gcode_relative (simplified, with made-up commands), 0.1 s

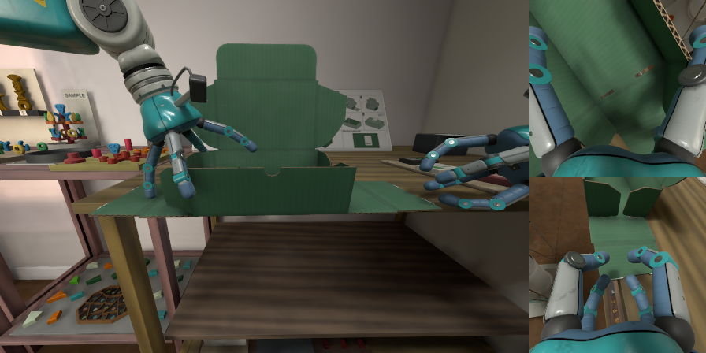R 418 -261 38, 24 86 -45, 74 -46 -49, 35, tips 0 -23 123, 25 0 123, 0 25 123, -24 0 124. L 451 99 38, 7 -39 -92, -99 -16 -1, 126, tips 0 91 111, 90 0 112, 0 -92 111, -91 0 111. Base. Head 0 17. Camera 170 0 122, 96 0 -30, 0 -100 0

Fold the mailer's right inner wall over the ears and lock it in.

T1 G91 G1 X-2.7 Y-5.3 Z-2.1 A2.2 B1.6 C-2.6 S24.5
